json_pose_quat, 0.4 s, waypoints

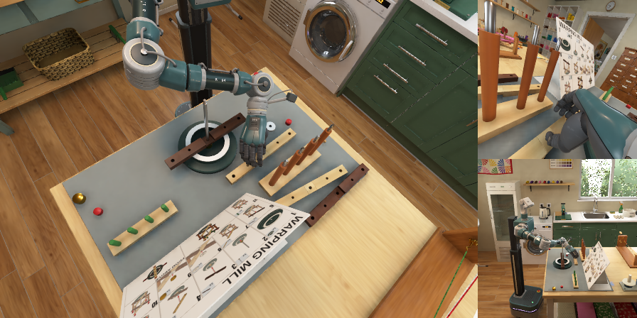R 642 -26 50, 45 5 -89, 69 -66 30, 42, tips 16 18 124, 21 75 126, 4 75 125, -13 76 122, -28 78 109. Base. Camera 882 -275 726, -35 24 -91, 40 91 9
{"arm": {"position": [0.642, -0.026, 0.050], "rotation": [0.071, 0.884, 0.408, 0.219], "gripper": 0.042, "thumb": [0.016, 0.018, 0.124], "index": [0.021, 0.075, 0.126], "middle": [0.004, 0.075, 0.125], "ring": [-0.013, 0.076, 0.122], "little": [-0.028, 0.078, 0.109]}, "base": [0.000, 0.000, 0.000]}

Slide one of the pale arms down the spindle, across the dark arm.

{"arm": {"position": [0.633, -0.029, 0.049], "rotation": [0.072, 0.883, 0.408, 0.219], "gripper": 0.045, "thumb": [0.014, 0.016, 0.124]}}
